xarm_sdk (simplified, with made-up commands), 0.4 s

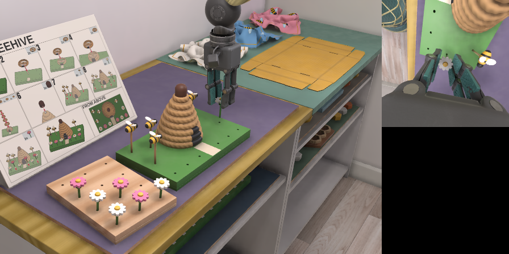R 645 -348 870, -7 2 -100, 95 -30 -7, 28. Camera 350 752 1414, 28 -83 -49, -94 -35 5
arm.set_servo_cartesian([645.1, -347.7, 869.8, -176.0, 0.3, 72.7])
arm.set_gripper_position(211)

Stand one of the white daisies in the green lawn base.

arm.set_servo_cartesian([645.1, -347.4, 852.8, -176.3, 0.7, 72.7])
arm.set_gripper_position(134)
